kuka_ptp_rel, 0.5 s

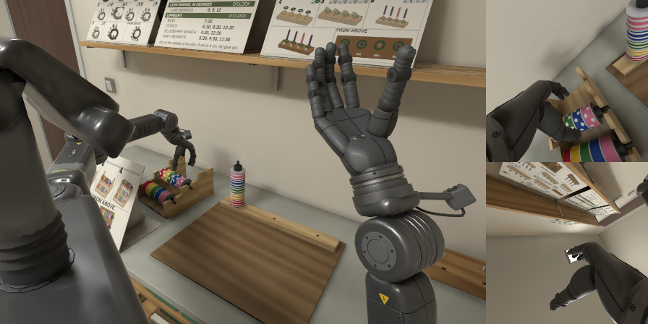R joints 52 17 -14 124 -90 18 -17, 367 -96 662, -7 7 99, 33 94 -5, 96, tips 15 -12 123, 21 106 124, 4 106 125, -13 107 122, -28 104 102. L joints 94 76 -95 54 88 -61 -2, 457 692 163, -18 3 -98, -93 -34 16, 76, tips 15 -2 125, 24 -93 126, 6 -93 126, -10 -40 60, -22 -40 54. Torso joints 344. Base. Camera 39 -307 692, 53 73 -43, 82 -58 2

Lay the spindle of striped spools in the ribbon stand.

R: PTP_REL {A1 -0.03, A2 0.02, A3 0.07, A4 -0.01, A5 0.15, A6 0.02, A7 -0.11}
L: PTP_REL {A1 -1.12, A2 8.38, A3 1.03, A4 19.37, A5 -9.19, A6 10.61, A7 31.16}
L: GRIP(79.9)
L: SET_ring({ring_x 0.1, ring_y 0.2, ring_z 2.9})
L: SET_little({little_x 0.1, little_y 0.4, little_z 3.4})
